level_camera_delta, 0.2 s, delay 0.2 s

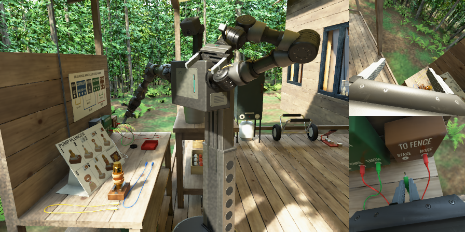R -453 523 2076, -54 84 1, 2 0 100, 11. L 92 33 896, -68 50 -54, -68 -15 71, 110. Base. Camera 1471, -1 23 97, 100 3 0

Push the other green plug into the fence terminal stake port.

R481516503501507500489 L499500499 B500500500
